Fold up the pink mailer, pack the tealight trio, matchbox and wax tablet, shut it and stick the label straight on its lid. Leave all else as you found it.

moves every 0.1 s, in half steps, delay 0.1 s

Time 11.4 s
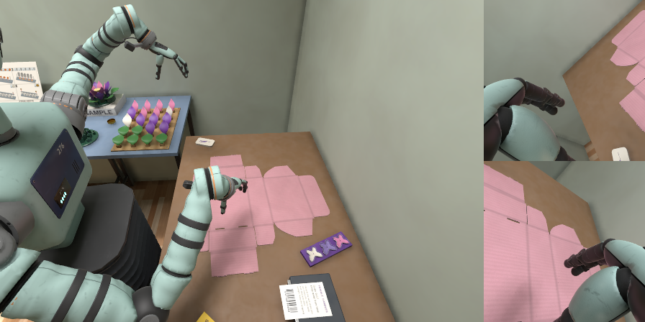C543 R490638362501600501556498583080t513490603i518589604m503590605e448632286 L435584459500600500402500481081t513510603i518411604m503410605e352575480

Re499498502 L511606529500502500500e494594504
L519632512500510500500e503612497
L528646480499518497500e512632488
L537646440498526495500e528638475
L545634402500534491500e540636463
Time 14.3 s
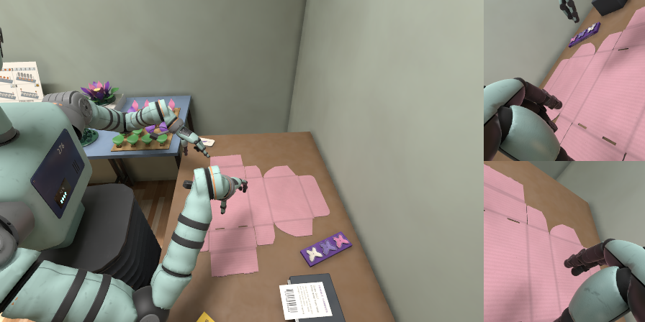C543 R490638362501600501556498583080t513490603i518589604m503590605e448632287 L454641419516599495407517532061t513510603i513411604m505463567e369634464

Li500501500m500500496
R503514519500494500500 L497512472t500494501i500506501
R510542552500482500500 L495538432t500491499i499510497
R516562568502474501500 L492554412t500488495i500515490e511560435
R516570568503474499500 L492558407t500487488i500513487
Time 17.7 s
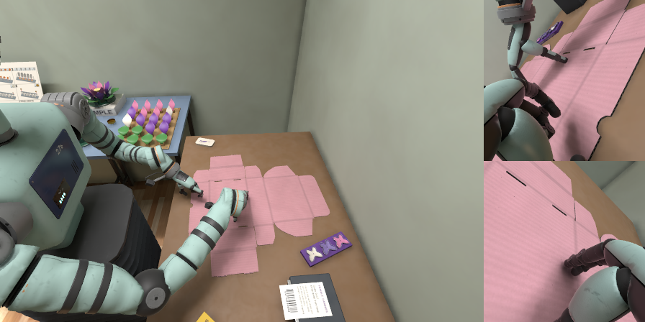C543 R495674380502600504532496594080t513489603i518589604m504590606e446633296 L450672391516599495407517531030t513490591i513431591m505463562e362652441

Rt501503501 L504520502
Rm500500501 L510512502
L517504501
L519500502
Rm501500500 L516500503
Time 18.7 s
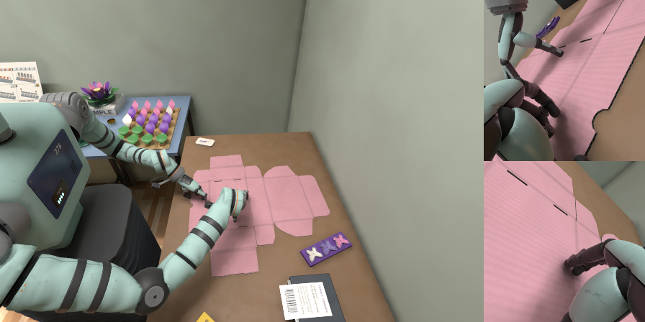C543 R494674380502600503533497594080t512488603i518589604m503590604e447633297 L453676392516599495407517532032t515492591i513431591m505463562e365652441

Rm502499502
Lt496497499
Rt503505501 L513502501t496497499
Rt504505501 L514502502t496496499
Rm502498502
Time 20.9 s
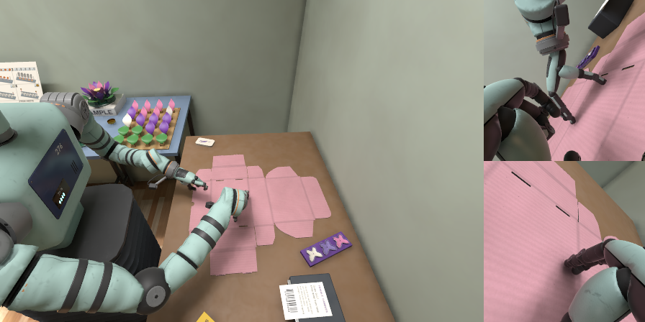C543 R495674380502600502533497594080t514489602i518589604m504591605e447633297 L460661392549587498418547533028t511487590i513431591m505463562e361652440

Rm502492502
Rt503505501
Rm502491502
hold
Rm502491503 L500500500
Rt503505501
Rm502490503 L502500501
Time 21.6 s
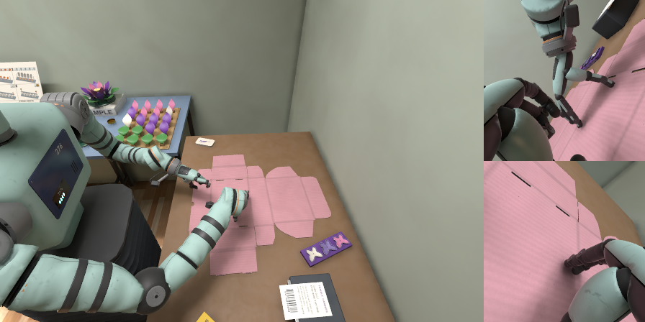C543 R495674380502600503533497594080t514489602i518589604m504591605e447633297 L461660393549587498418547533030t513490591i513431591m505463562e361652440

Rt502505501
hold
Rm502489502
hold
hold
Rm502489502
Rt502505501
hold
Rm502488502
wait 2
Rt501505501
Rm502488502
hold
Rm502487502 L500500500
L481512503499502513500
L456528505497504532500
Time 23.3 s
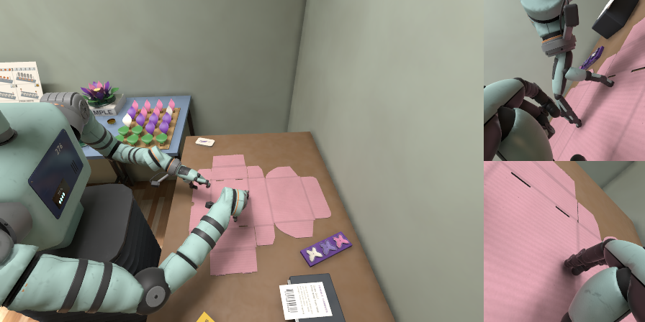C543 R495674380502600503533497594080t513489602i518589604m503591605e447633297 L459662393546589497417544533030t513490591i513431591m505463562e360652441

L455548504496504544500
L472568503497504547500
L490560502498502534500
Rm502486502 L502536501
L511516500
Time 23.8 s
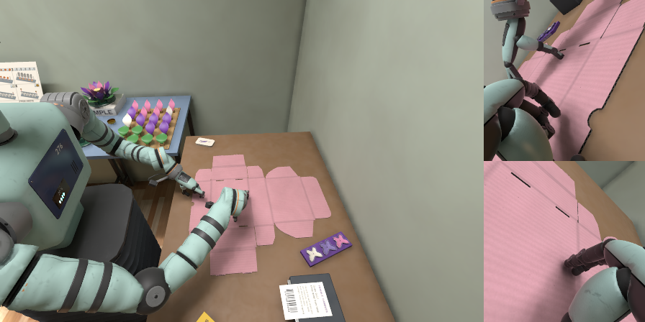C543 R495674380502600503533497594080t513488602i518589604m503590605e447633297 L451676393516598494408518535030t513490591i513431591m505463562e363650444

L515502500
Rm503486502 L519502502
L517502501
L511502500
L508504501t499499500
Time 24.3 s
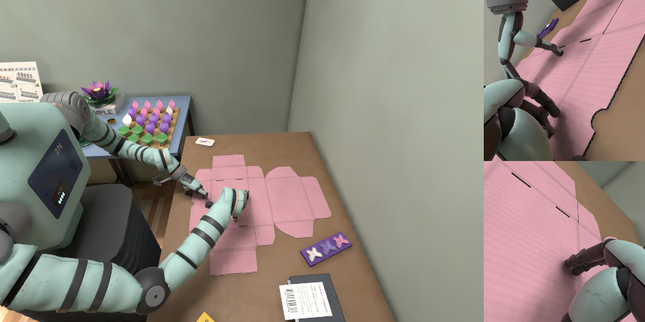C543 R495674380502600503533497594080t512489602i518589604m503590605e447633297 L454676393516599494408517535032t514492591i513431591m505463562e366651444

Lt499498500
hold
Rm503485502
Lt498497499
Rm504485502
L508496501499502487500t497497499
L509488500501502472500t497497499
L509478500502500466500t497496499
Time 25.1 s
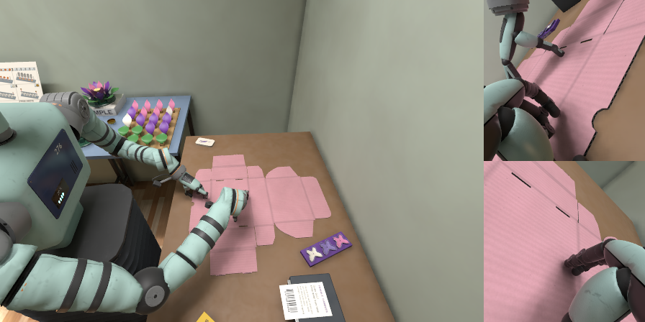C543 R495674380502600503533497594080t512489602i518589604m503590605e447633297 L454675394522597494409523535032t515492592i513431591m505463562e362651444

L509470500503500464500t496495498
Rt503505501 L513462499504500467500t496494497
L522454501503500473500t495493497
L532454501500500485500t498496498
Rm502487503 L539456501t501502500
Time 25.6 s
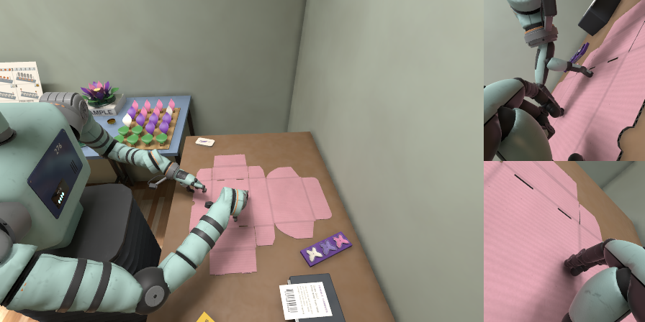C543 R495674380502600503533497594080t512489602i518589604m505588605e447633297 L458666394547588497418545536027t511487590i513431591m505463562e358651442

Rm501488503 L526470500t502503501
Rt503505501 L508488501501500498500t502503501
L502498501
Rm500489502
hold
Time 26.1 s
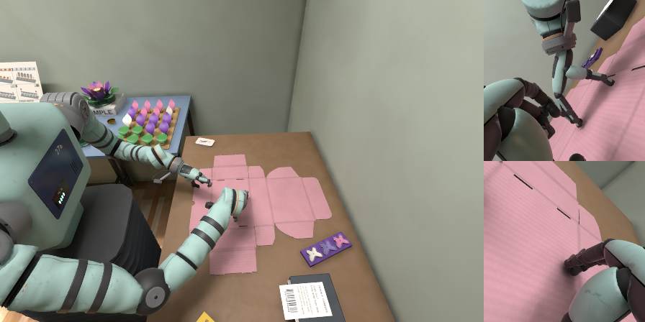C543 R495674380502600503532496595080t513489602i518589604m505588606e447633297 L462661394549587496419547536030t513490591i513431591m505463562e362651442

Rm500490502
Rm500490502
Rm499490502
Rm499491502
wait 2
Rm500492502
hold
Rt504504501
Rm499493502
Rt505504501
L484508502499500513500
Rm499494501 L456524501497502532500
L452546501497502542500
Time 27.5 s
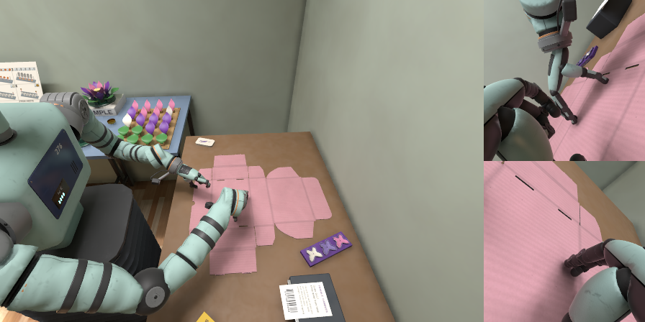C543 R495674380502600503532496595080t512490602i518589604m504588606e447633297 L457664394539592495415538536030t513490591i513431591m505463562e361650444

L470566500497502547500
Rm499494502 L489560500497502536500
Rt506504501m500495502 L502538501
L511518500
Rm499495502 L515506500
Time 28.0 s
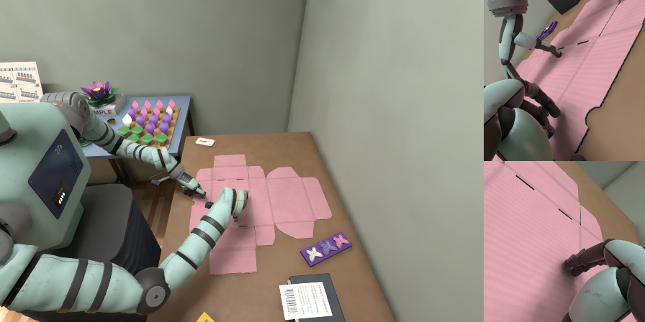C543 R495674380502600503532497595080t512490602i518589604m504589605e447633297 L453676394516598493408518536030t513490591i513431591m505463562e364650445

Rm499495502 L517504501
Rm499495502 L519504502
Rt507503500 L514502502
L510504502500500500500
Rm500496502 Lt498499500
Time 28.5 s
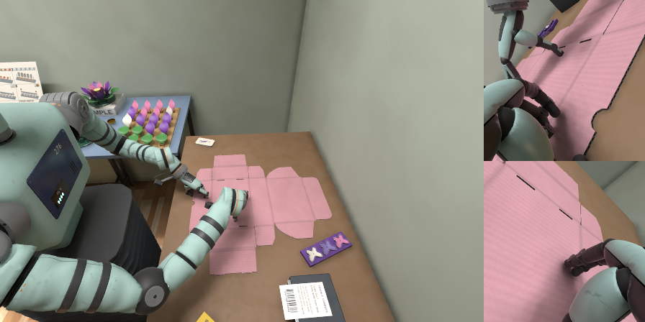C543 R494674380502600503532497595080t512490602i518589604m503589605e447633297 L455676394516599494408517536031t515491591i513431591m505463562e367650445

Rt507503501 Lt497499500
hold
Rt506503501 Lt496498499
L508502501501500494500
L511494500501500483500
L511486500501500472500t496497499
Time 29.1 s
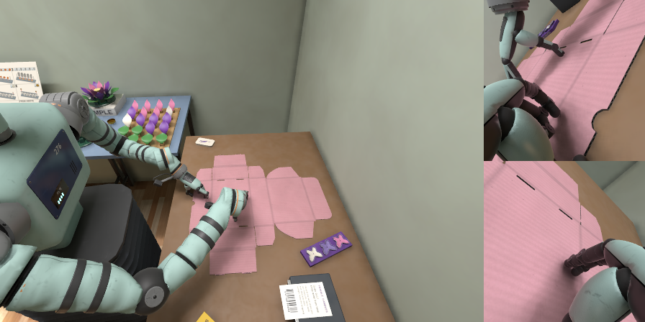C543 R495674380502600503532497595080t512491602i518589604m503590605e447633297 L455676394521598494409521536032t514492591i513431591m505463562e365650444

L510476502500500465500t496496499
L508468501501500463500
L513460499503502468500
Rm502496501 L518456499501502477500t501500500
L530454502501500487500t502501500
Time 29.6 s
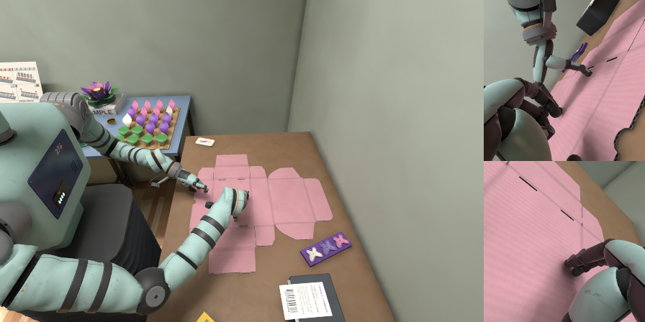C543 R495674380502600503532497595080t513491602i518589604m502590605e447633297 L458666394547588495419545537029t510488590i513431591m505463562e358651443

L533462504
Rm502495501 L521480502
Lt501501500
Rt504503500
hold
L503498499
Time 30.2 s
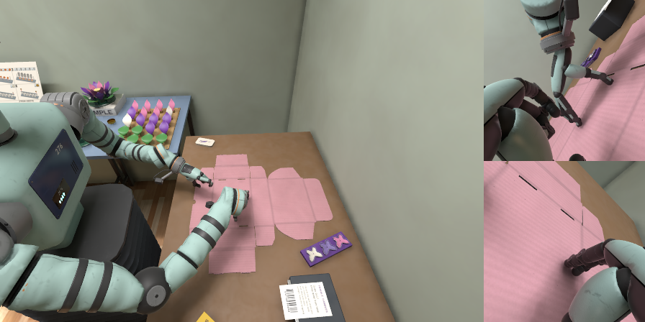C543 R495674380502600502532497595080t513491602i518589604m503590604e447633297 L463661395549587496420547537030t513490591i513431591m505463562e363651443

hold
Rm502495503
hold
Rt504503501m503495503
hold
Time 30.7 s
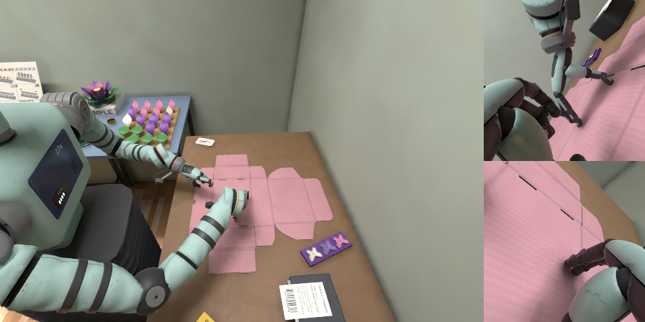C543 R495674380502600503533497595080t513491602i518589604m503590606e447633297 L463661395549587496420547537030t513490591i513431591m505463562e363651443

hold
hold
hold
hold
hold
Rm503495501
hold
hold
hold
hold
hold
hold
hold
hold
hold
Rm502494502
hold
hold
hold
hold
hold
hold
hold
hold
hold
hold
hold
hold
Rm503494502
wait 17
Rm502493502
hold
hold
hold
hold
hold
hold
hold
Rm502493503
hold
hold
hold
hold
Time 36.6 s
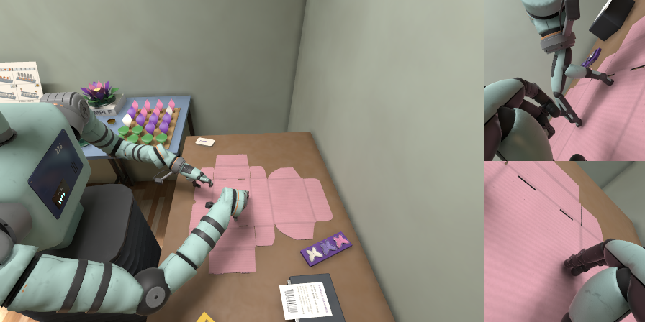C543 R495674380502600503533496594080t513491602i518589604m503590606e447633297 L463661395549587496420547537030t513490591i513431591m505463562e363651443

hold
Rm503493501
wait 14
Rm502494502
hold
hold
hold
hold
hold
hold
hold
hold
hold
R494530498 L471514503498500519500
R494532498 L444530504497502538500
R494534498 L455552504498504545500
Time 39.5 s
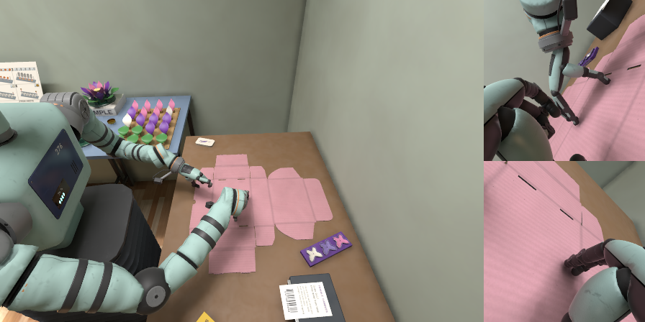C543 R495674380502600503533497594080t513491602i518589604m503590605e447633297 L458664395540591495416539537030t513490591i513431591m505463562e361650445

L477560497499504543500
L501514468499502528500
Rm503494502 L513468436
L506492431
L497538442e500520459
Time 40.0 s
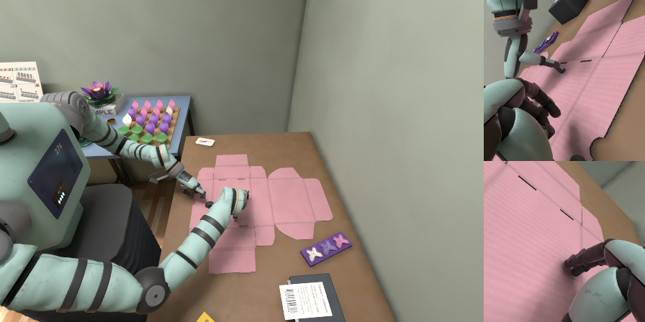C543 R495674380502600503533497594080t513490602i518589604m503589605e447633297 L454669386517598493409518538030t513490591i513431591m505463562e370653439

Rm503494502 L499544467e494510478
L504528491
L513512501
L518502503
L516502503
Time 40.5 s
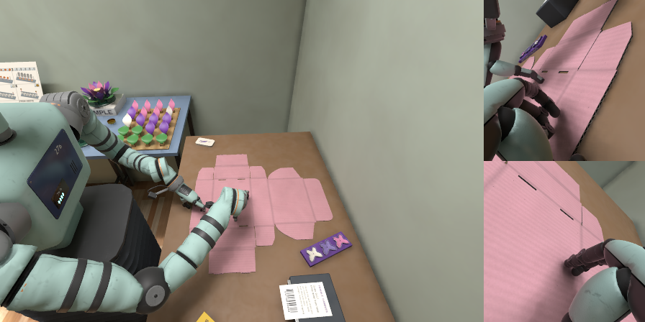C543 R495674380502600502533497594080t513491602i518589604m503590605e447633297 L455676379516598493409518538030t513490591i513431591m505463562e371654436

L514502502
hold
hold
Rm504494502
Lt499499500
hold
Lt498499500
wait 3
Lt498498499
hold
hold
Rm504494503
Lt497498500
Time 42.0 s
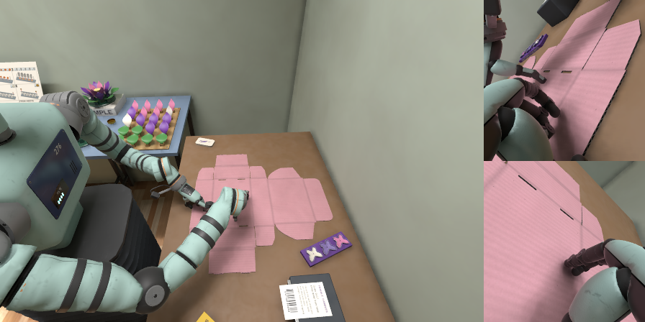C543 R495674380502600502533497594080t512491602i518589604m503590605e447633297 L456676380516598493409518538031t513490591i513431591m505463562e372654436

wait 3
Rm505494502
hold
Rm505494501
hold
Lt497497499
hold
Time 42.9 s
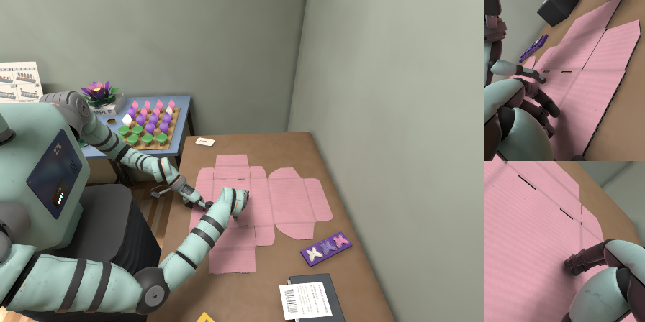C543 R495674380502600502533497594080t513491602i518589604m504590605e447633297 L456676379516598493409518538030t513490591i513431591m505463562e372654436

L510502502
L514502502
Rm504493502 L514502502500500496500
L513500501500500485500
L511498500501500478500
L508496501500500476500
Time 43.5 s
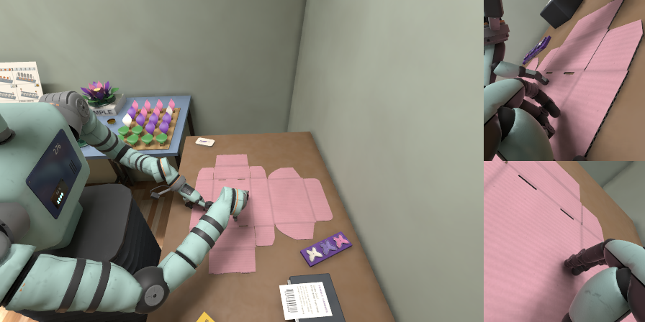C543 R495674380502600502533497594080t512491602i518589604m503590605e447633297 L456676380523597494411524538032t514492591i513431591m505463562e369654436

L508494501499500478500t496495498
L508492501501502483500t496494498
L508488501499502487500
L508488501498500488500t495494497
L510492502500500491500
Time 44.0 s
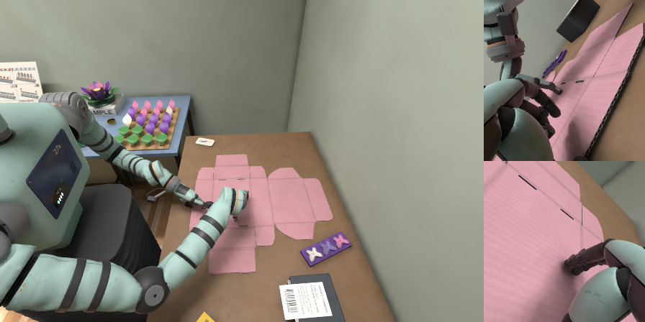C543 R495674380502600502533497594080t512491602i518589604m503590605e447633297 L456673380538592494416538538031t514491591i513431591m505463562e363654436

L511496500
Lt496495498
Lt496495498
Rm504492502
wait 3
Rm504492503
Lt497496498
hold
hold
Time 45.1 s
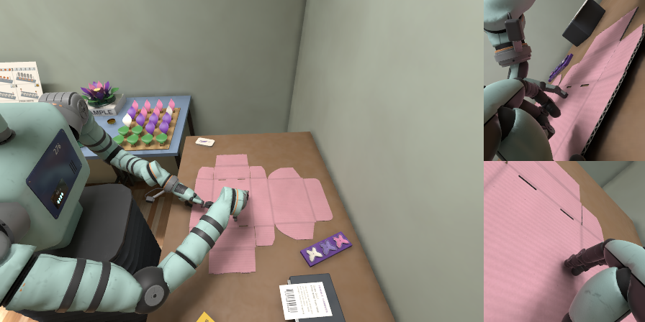C543 R495674380502600503533497594080t512491602i518589604m503590606e447633297 L456672379541591494417540538030t512490591i513431591m505463562e362654435

Rm504492502
L513498501501502498500
L513490501501502494500t497497498
L514482502500500489500
R497534497 L516476503501500487500
L519472502502500486500
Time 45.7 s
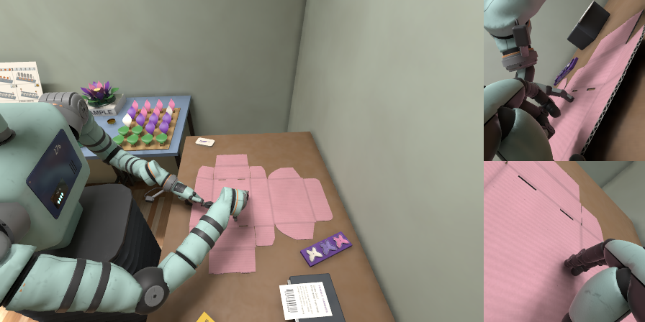C543 R495674380502600503533497594080t512491602i518589604m503590606e447633297 L457669380547588494419545538030t513489590i513431591m505463562e361655435

L523470501500500489500t497497499
L530470502499502493500
L536470503
Rm504492501 L536476503t497498499
L525488502
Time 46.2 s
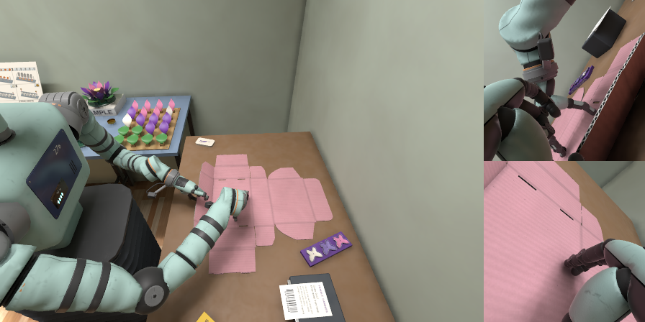C543 R495674380502600503533497594080t512491602i518589604m504590605e447633297 L462661380552585494422550538028t512488590i513431591m505463562e367655435

Lt498500499
hold
Lt499501500
Lt500501500
Lt500501500
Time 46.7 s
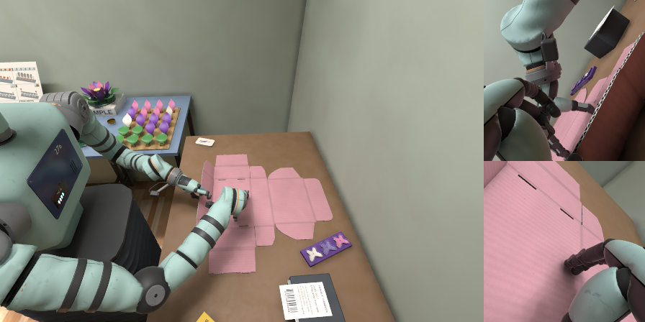C543 R495674380502600502533497594080t513491602i518589604m504590605e447633297 L463660380552585494422550538029t511489590i513431591m505463562e368655435

Rm503492503 L521496502500500511500
L540490504499500523500t500501500
Rm502492503 L548500510500500530500
L544518519499500532500
L539518545499500528500
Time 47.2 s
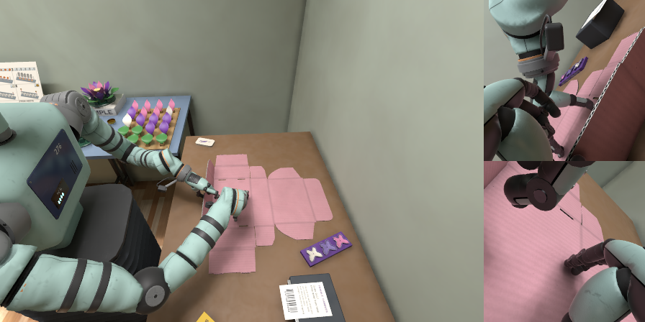C543 R495674380502600503533497594080t513491602i518589604m504590605e447633297 L471662382533594493414533538031t513491591i513431591m505463562e382652436

L535510576499502522500
L535506589500502520500
L542506588500500520500t498498499
L548512575t497498499
L547520557500500504500
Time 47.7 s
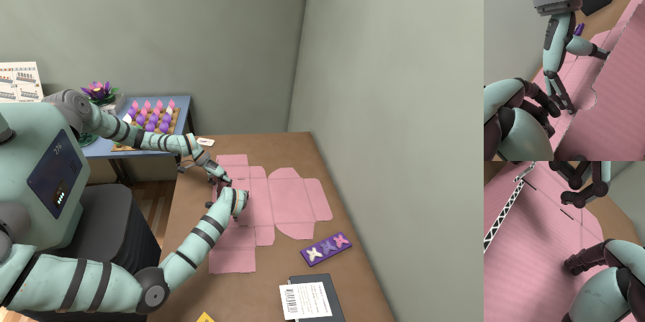C543 R495674380502600503533497594080t513491602i518589604m504590605e447633297 L480665402517598493409518538031t514491591i513431591m505463562e390643449

Rm502492502 L532516536
L515508515t497499499
hold
Lt495498499
L507504505
Lt495499499
